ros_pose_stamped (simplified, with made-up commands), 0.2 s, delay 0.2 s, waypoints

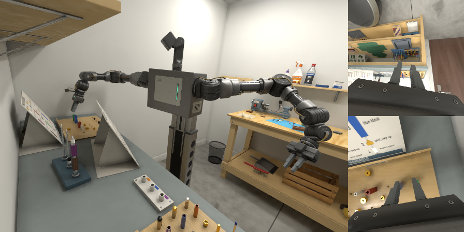R 403 -715 970, 37 -7 -93, -19 -98 0, 32. L 94 702 975, 59 -32 -74, 54 84 7, 22. Base. Camera 917 616 1341, -79 -55 -28, -59 80 9
right_pose: {position: {x: 0.4032, y: -0.7155, z: 0.9702}, orientation: {x: 0.977, y: -0.094, z: 0.192, w: 0.017}}
right_gripper: {position: 0.0318}
left_pose: {position: {x: 0.0941, y: 0.7016, z: 0.9748}, orientation: {x: 0.275, y: 0.892, z: -0.071, w: 0.352}}
left_gripper: {position: 0.0224}
base: {forward: 0.0000, left: 0.0000, turn_left: 0.000}

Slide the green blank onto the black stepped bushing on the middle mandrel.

right_pose: {position: {x: 0.3908, y: -0.7399, z: 0.9525}, orientation: {x: 0.976, y: -0.097, z: 0.192, w: 0.018}}
left_pose: {position: {x: 0.0941, y: 0.7018, z: 0.9748}, orientation: {x: 0.275, y: 0.892, z: -0.071, w: 0.351}}
base: {forward: -0.0001, left: 0.0000, turn_left: 0.001}
